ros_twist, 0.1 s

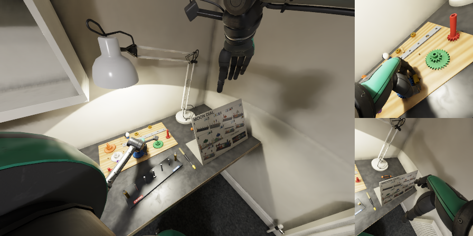R 488 85 524, 0 0 -100, 100 0 0, 96, tips 15 -12 123, 21 106 124, 4 106 125, -13 107 122, -28 104 102. L 410 459 24, 5 -6 -100, -65 -76 1, 21, tips 15 -21 124, 15 -72 125, 6 -43 74, -10 -40 66, -21 -39 59. Base. Camera 94 41 671, 69 38 -62, 47 -88 -2

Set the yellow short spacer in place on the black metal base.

right_twist: {linear: {x: 0.000, y: 0.000, z: 0.000}, angular: {x: 0.00, y: 0.00, z: 0.00}}
right_gripper: {position: 0.096}
right_thumb: {thumb_x: 0.000, thumb_y: 0.000, thumb_z: 0.000}
right_index: {index_x: 0.000, index_y: 0.000, index_z: 0.000}
right_middle: {middle_x: 0.000, middle_y: 0.000, middle_z: 0.000}
right_ring: {ring_x: 0.000, ring_y: 0.000, ring_z: 0.000}
right_little: {little_x: 0.000, little_y: 0.000, little_z: 0.000}
left_twist: {linear: {x: 0.000, y: 0.000, z: 0.000}, angular: {x: 0.00, y: 0.00, z: 0.00}}
left_gripper: {position: 0.016}
left_thumb: {thumb_x: 0.000, thumb_y: -0.020, thumb_z: 0.000}
left_index: {index_x: 0.000, index_y: 0.022, index_z: -0.001}
left_middle: {middle_x: 0.000, middle_y: 0.000, middle_z: 0.000}
left_ring: {ring_x: 0.000, ring_y: 0.000, ring_z: 0.000}
left_little: {little_x: 0.000, little_y: 0.000, little_z: 0.000}
cmd_vel: {linear: {x: 0.000, y: 0.000}, angular: {z: 0.00}}
